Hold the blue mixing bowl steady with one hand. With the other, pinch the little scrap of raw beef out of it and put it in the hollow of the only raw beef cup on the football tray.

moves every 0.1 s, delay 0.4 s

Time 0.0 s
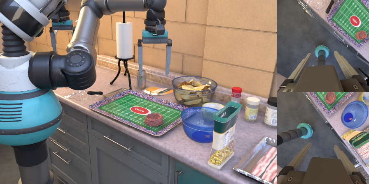C523 R513572469500600500600500504080e458521507 L419573540500600500600500503080e362526507

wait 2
R501500499
R501500498499501499500
R502500497498501499500
R503500496498501499500e504507504
R504499494497502499500e507509505
R505499493496502498500e507510506
R505499492496502498500e507511506
R505499491495503497500e508513506
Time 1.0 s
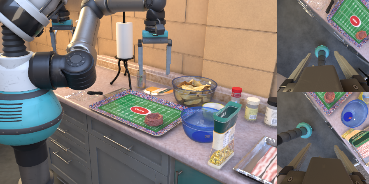C523 R513572468501600499600499503080e458521507 L419573540500600500600500503080e362526507

R507497489494503497500e509515507
R507496488494503496500e511516507
R507496487493503496500e512518507
R508494486492504495500e512520507
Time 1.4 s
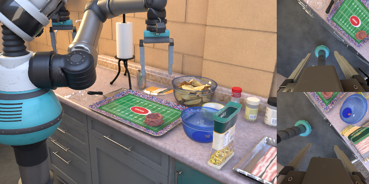C523 R515572465503600494600497501080e461525509 L419573540500600500600500503080e362526507

R508492485491504495500e513523507
R508491485490503494500e514525506
R508489485489503494500e515527505
R508486484488504493500e516527503
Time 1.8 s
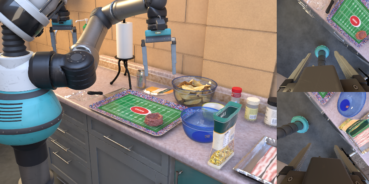C523 R518570460508598484600491497080e465532512 L419573540500600500600500503080e362526507

R508484484487504493500e516528502
R507482485486503492500e517529500
R506479486484502492500e518531498
R505476488483502491500e519534496
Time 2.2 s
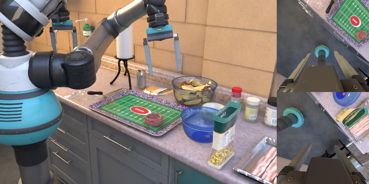C523 R521566454515594470598482493080e471543515 L419573540500600500600500503080e362526507

R504473491482502491500e520534493
R503471494481502491500e521533490
R502469497480501491500e519533489
R501467501478500490500e519533486
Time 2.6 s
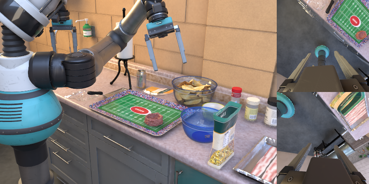C523 R524559448524583450595469494080e479555515 L419573540500600500600500503080e362526507

R498466506477500490500e521532482
R497465511476500491500e523532478
R496466516474500491500e521530476
R494468523473499491500e520528474
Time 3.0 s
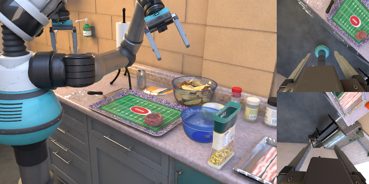C523 R526547445532562429590456502080e487569511 L419573540500600500600500503080e362526507

R492470529471499491500e521524471
R491473535470499492500e521521469
R489478540469500492500e521517467
R488485545468500493500e520513466
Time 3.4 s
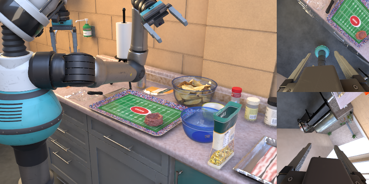C523 R525532449539528412583448520080e496582502 L419573540500600500600500503080e362526507

R488492550467500493500e520509465
R488499553466500493500e519505465
R487508554465501493500e518501465
R487517555464502493500e517496466
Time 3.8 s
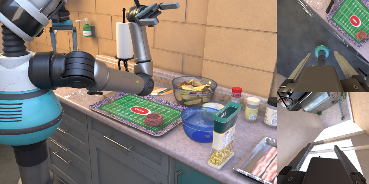C523 R521521464541483410576452544080e505592489 L419573540500600500600500503080e362526507

R488526554464503493500e516492467
R489535551463504493500e515488469
R490544547462504493500e514485471
R492552542462505492500e513482475
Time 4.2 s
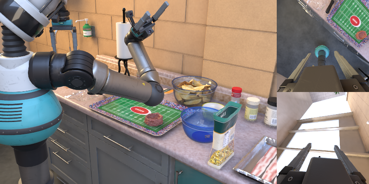C523 R515520486536437431572473563080e513594474 L419573540500600500600500503080e362526507

R494558535463506491500e512478479
R497561528462506490500e511473483
R501558523461506489500e511464487
R504547521462507490500
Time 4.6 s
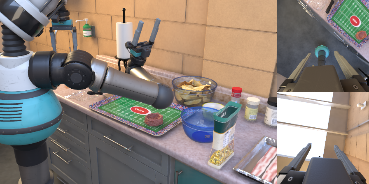C523 R511535508526407475574502567080e520590460 L419573540500600500600500503080e362526507

R506534522465508491500
R507526522468509491500
R507524520469510490500
R508527517469510489500e493451521
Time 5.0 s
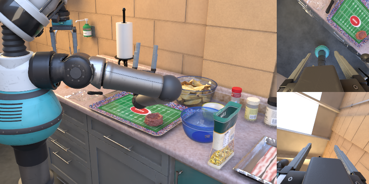C523 R509560521511405529582525552080e524578452 L419573540500600500600500503080e362526507

R509533518467511485500e488455526
R509542524464510480500e486462524
R509544528465508478500e489472513
R510541526470504479500e494482502
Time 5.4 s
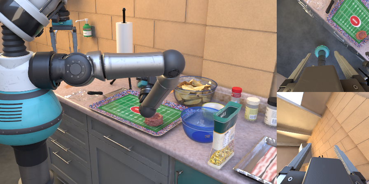C523 R512573530506429571591533525080e526557457 L419573540500600500600500503080e362526507

R512537521474502482500e496488499
R514536516476501484500e497490497
R515534512476501485500e498492495
R516532507477501485500e498490495
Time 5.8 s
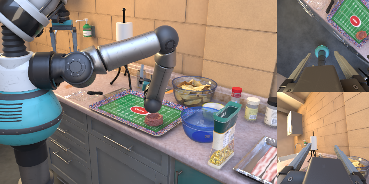C523 R516590539504472596599512499080e521541466 L419573540500600500600500503080e362526507

R518530502477500486500e497490496
R520529498477500487500e497491496
R520526495478500489500e498491494
R520523491478500490500e498492495
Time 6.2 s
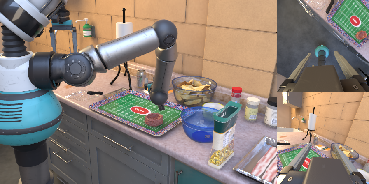C523 R522605547503507600599486498080e520537464 L419573540500600500600500503080e362526507

R520521487479500490500e498492495
R519519485480499491500e498493495
R518516483480499493500e498494495
R517513481480499494500e497493495
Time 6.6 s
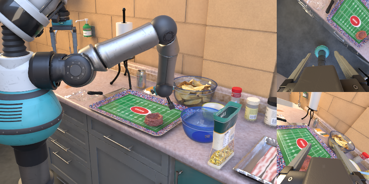C523 R530617547507538592594468506080e519533462 L419573540500600500600500503080e362526507

R516510479481500495500e497493495
R515508478482499496500
R513506477483499497500
R511504476484499497500
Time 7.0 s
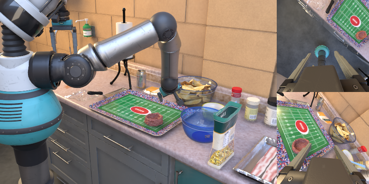C523 R538625541512562577589459518080e518531460 L419573540500600500600500503080e362526507

R510502476485499498500e497493497
R508501477486499499500
R507500477486499500500
R506499478487499500500
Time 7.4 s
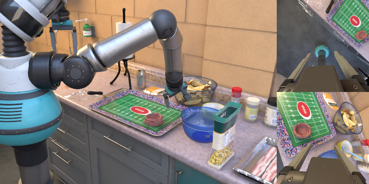C523 R544629531516580558587460531080e517529457 L419573540500600500600500503080e362526507

R505498478488499501500
R503497479489499501500
R502497480490499501500
R502497482490499501500
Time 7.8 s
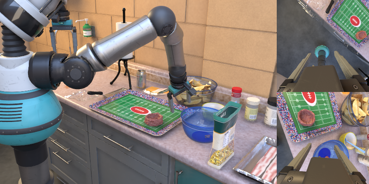C523 R548630521516590540585466540080e516526455 L419573540500600500600500503080e362526507

R501497483491499502500
R501497484492499502500
R501497485493499502500
R500497487494499502500
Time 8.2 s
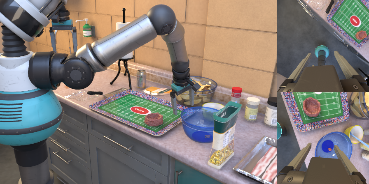C523 R549629512515596525585475547080e516525453 L419573540500600500600500503080e362526507

R500497489495499501500
R500498490495500501500
R500498492496500501500
R499499495497500501500
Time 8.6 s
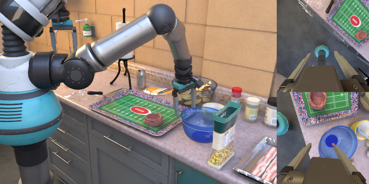C523 R550627505512598514585483551080e516525452 L419573540500600500600500503080e362526507

R500499497
R500500498
R500500499
hold
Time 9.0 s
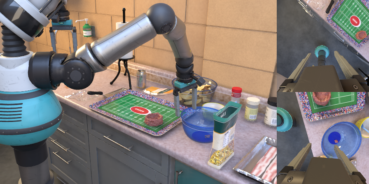C523 R550626501510599507584488552080e516524452 L419573540500600500600500503080e362526507

hold
R501505499500500501462
R503512497
R504519496
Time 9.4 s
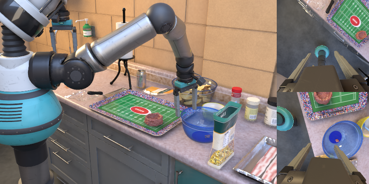C523 R549626500509599506584489552080e516524452 L419573540500600500600500503080e362526507

R504523496
R503523498
R502520499500500500460
R501517501500499500460
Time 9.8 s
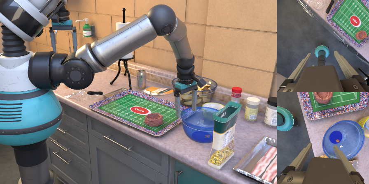C523 R550628499508599506585490552070e517526452 L419573540500600500600500503080e362526507

R500514500500500500466
R500508500e501503505
hold
R500500500
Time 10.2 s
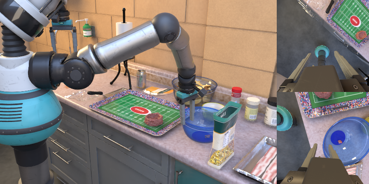C523 R551638498508600506585490552034e520532453 L419573540500600500600500503080e362526507

hold
hold
hold
hold
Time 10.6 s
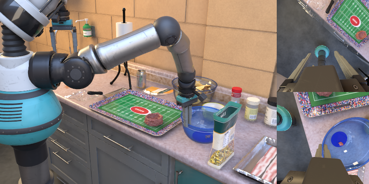C523 R551641499509599506585490552005e520533454 L419573540500600500600500503080e362526507

hold
Re504508491
Re506512485
R499502498e507514484
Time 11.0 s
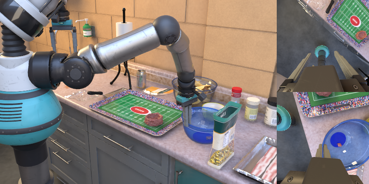C523 R552641499509599506584489553004e520533455 L419573540500600500600500503080e362526507

Re506514485
Re506516487
R499503498e505515487
Re505515489
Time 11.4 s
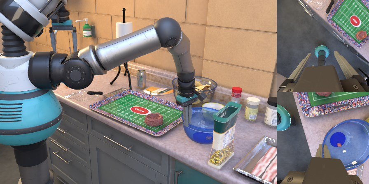C523 R552641499510599506584489553004e521535452 L419573540500600500600500503080e362526507

Re504514490
R499503498e504516490
Re503514491
Re503514493
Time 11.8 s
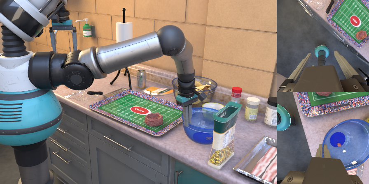C523 R552641499510599506584488553004e523540446 L419573540500600500600500503080e362526507

R499504498e503515494
Re502514493
Re502513495
R499504498499501502500e502514495
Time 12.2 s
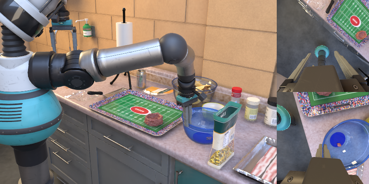C523 R552641499510599506584488553004e524545441 L419573540500600500600500503080e362526507

Re501513494
Re501513495
Re501513496
R498500499
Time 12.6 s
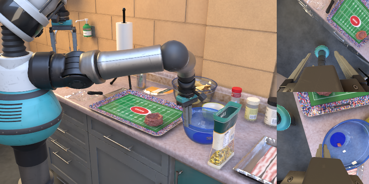C523 R551641499510599506584488553004e525550438 L419573540500600500600500503080e362526507

R497493500500500500500
R495482503502500498500
R492472506503500496500e497496486
R486469511504500494500
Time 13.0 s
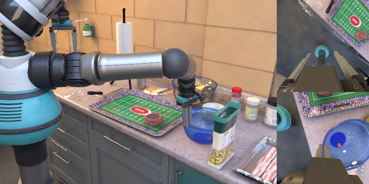C523 R551640499510599506584488553004e525555436 L419573540500600500600500503080e362526507

R477473518503500494500
R468482523502500496500
R461492527
R458499529
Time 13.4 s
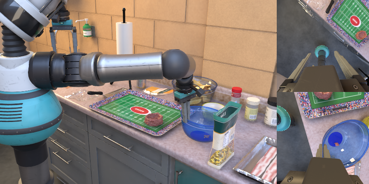C523 R549634500513599508584485553003e525554432 L419573540500600500600500503080e362526507

R457501529
R457500529
R457499529
R457500529
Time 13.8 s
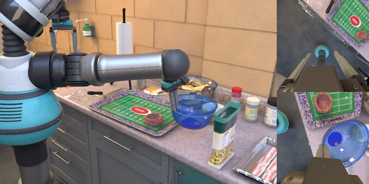C523 R537626509519598511583478552002e525554435 L419573540500600500600500503080e362526507

R457500529
R457500529
R458500529
R458500529e485511544
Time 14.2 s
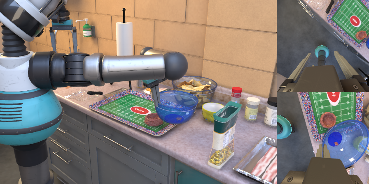C523 R518626521519598511583478552002e526560450 L419573540500600500600500503080e362526507

R458500529
R457499529
R457500528
R457499529
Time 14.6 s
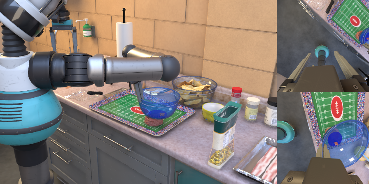C523 R500626534519598511583478552002e523567468 L419573540500600500600500503080e362526507

R458499529
R459503527
R462509524500500502500
R470517519499500504500e476505519
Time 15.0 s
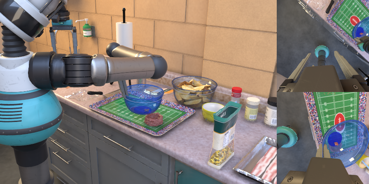C523 R481626546519598511583478552002e514571487 L419573540500600500600500503080e362526507

R480525512498500505500e484506511
R488525507498500504500e490509505
R493522503498500504500e494510502
R497516501499500503500e498506500
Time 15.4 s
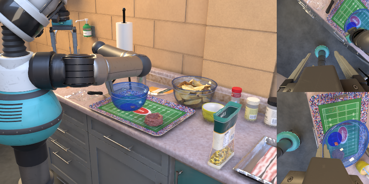C523 R464627557518598511583479552002e500575501 L419573540500600500600500503080e362526507

R499514499499499503500
R500509499499499503500
R501508499
R501508499499500502500
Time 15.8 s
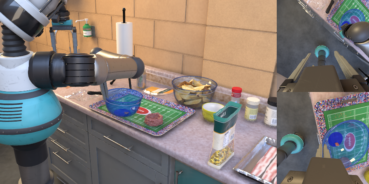C523 R457637561512599508584486552003e495578505 L419573540500600500600500503080e362526507

hold
R502508499499500501538 L501500501500500500462
L502502502
L503504504501501500500
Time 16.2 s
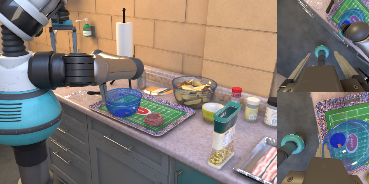C523 R457639561510599507584488553004e494578505 L419573539500600500600500503080e362526507

R500497500499500502500 L505508506503501499500
R499489500 L507512508506502498500
R500480500 L510516512507503498500
R500472500500499500500 L513519515508503498500
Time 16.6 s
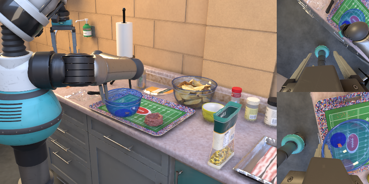C523 R457641561510599506584488553013e494579505 L419573540500600500600500503069e362526507

R506472501500495500500 L514520515509503498500
R515477503499489501500 L513521514509503497500
R522485505498484502500 L513521515509503497500
R524494506497482503500 L514520516509503497500
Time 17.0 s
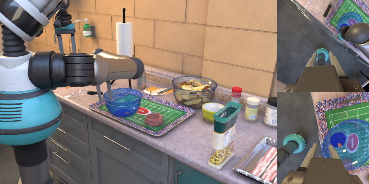C523 R457637561508600505584490553042e495577505 L422578543502600507600498500042e362528508

R524498506497482502500 L514520515509504498500
R524498506498482502500 L514521515509504498500e505506502
R525498506498482502500 L514521515509503497500e505506502
R525498505498482502500 L513519515509503497500e506509504
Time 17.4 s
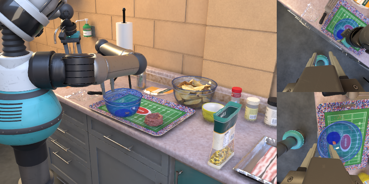C523 R463627562506600505576492564042e498573503 L428587550506598520600494495042e363532510

R524498505498482502500 L513520515509503498500
R522499505498483502500 L514520515509503498500
R518499504498487501500 L514520515510503497500
R512499503499491501500 L513520515510503497500
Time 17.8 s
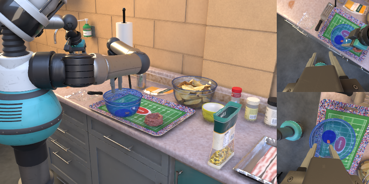C523 R473626565502600502557497582042e500572502 L434596556511594532599492489042e365535511

R506499502500495500500 L513520514509504498500
R503500501500498500500 L513520515509504498500
L514519515509503497500
L514519515509503497500
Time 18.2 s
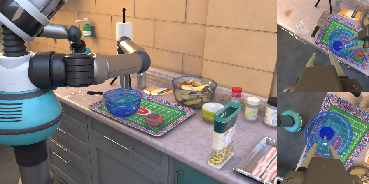C523 R483626567499600499536501593042e500570502 L440605563516588544598490483042e368540513

L513518514508503498500
L512517512508503498500e511513501
L509514510507502498500e508509500
L508511507505502498500
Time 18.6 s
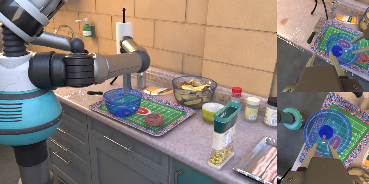C523 R484625567499600499531502595042e500570502 L446613569522581554597490477042e372546514

L505507506504502499500
L504506505503501499500
L503504503
L502502502501500500500
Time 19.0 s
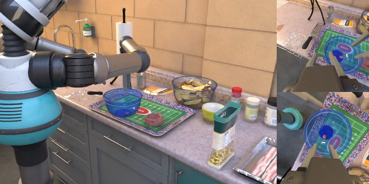C523 R484625567499600499531502595042e500570502 L451621574526574562595490472042e376552515

L501501501501500500500
hold
L500501500
hold
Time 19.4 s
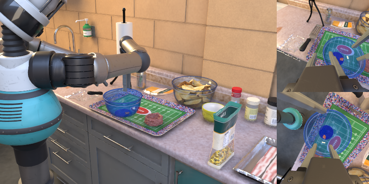C523 R484625567499600499531502595042e500570502 L453623576529571564595489470042e378555515

hold
R500501500
R500505502 L501504503
R499511503501499499500 L502509506
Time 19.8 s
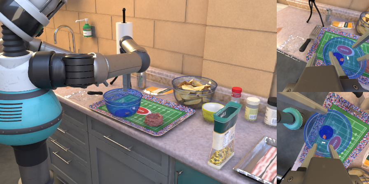C523 R484625567499600499531502595042e500570502 L453624576529570565595490470042e378556515

R498520504 L504515509500501500500
R498527505501500499500 L505518511
R499531503 L505520510
R500532502 L504519508
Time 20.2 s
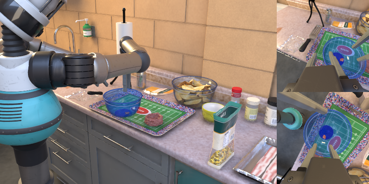C523 R484626568499600499531502595042e500570502 L453624577529570565595489470042e378556515

R501531500 L503517506
R500530500 L502516506e505520497
R500525500 L501514505e506518498
R500518500 L501512504500500500464
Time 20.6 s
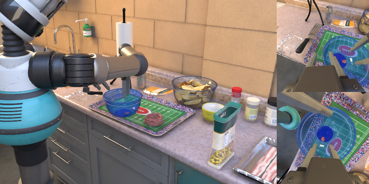C523 R483637569500600500531500595042e498575503 L455631581529571565594489469042e382563514

R500512500 L501506502
R500508500
R500504500
hold
